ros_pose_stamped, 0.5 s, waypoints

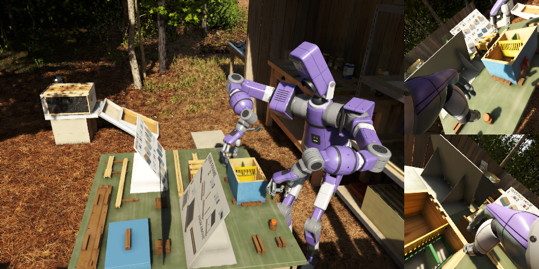R 479 -251 164, 6 -2 -100, 97 -24 6, 29, tips 14 25 125, 23 69 126, 7 70 126, -10 40 66. L 604 117 178, 0 0 -100, -45 89 0, 33, tips 15 -23 125, 23 -70 125, 6 -70 126, -10 -40 66. Base. Camera 1627 635 988, -65 -62 -44, -69 72 1
right_pose: {position: {x: 0.4795, y: -0.2509, z: 0.1640}, orientation: {x: 0.788, y: 0.615, z: 0.018, w: 0.024}}
right_gripper: {position: 0.0294}
right_thumb: {thumb_x: 0.0144, thumb_y: 0.0249, thumb_z: 0.1249}
right_index: {index_x: 0.0232, index_y: 0.0689, index_z: 0.1256}
right_middle: {middle_x: 0.0068, middle_y: 0.0696, middle_z: 0.1258}
right_ring: {ring_x: -0.0099, ring_y: 0.0404, ring_z: 0.0662}
left_pose: {position: {x: 0.6041, y: 0.1171, z: 0.1776}, orientation: {x: 0.233, y: -0.973, z: -0.001, w: 0.001}}
left_gripper: {position: 0.0326}
left_thumb: {thumb_x: 0.0148, thumb_y: -0.0228, thumb_z: 0.1247}
left_index: {index_x: 0.0234, index_y: -0.0704, index_z: 0.1254}
left_middle: {middle_x: 0.0062, middle_y: -0.0704, middle_z: 0.1257}
left_ring: {ring_x: -0.0099, ring_y: -0.0404, ring_z: 0.0661}
base: {forward: 0.0000, left: 0.0000, turn_left: 0.000}

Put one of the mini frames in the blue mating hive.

right_pose: {position: {x: 0.5213, y: -0.3271, z: 0.1632}, orientation: {x: 0.568, y: 0.822, z: 0.039, w: 0.028}}
right_gripper: {position: 0.0290}
right_thumb: {thumb_x: 0.0146, thumb_y: 0.0247, thumb_z: 0.1249}
right_middle: {middle_x: 0.0068, middle_y: 0.0697, middle_z: 0.1258}
right_ring: {ring_x: -0.0099, ring_y: 0.0404, ring_z: 0.0655}
left_gripper: {position: 0.0331}
left_thumb: {thumb_x: 0.0149, thumb_y: -0.0225, thumb_z: 0.1247}
left_index: {index_x: 0.0234, index_y: -0.0705, index_z: 0.1254}
left_middle: {middle_x: 0.0062, middle_y: -0.0710, middle_z: 0.1259}
left_ring: {ring_x: -0.0100, ring_y: -0.0404, ring_z: 0.0662}
base: {forward: -0.0002, left: -0.0002, turn_left: 0.000}
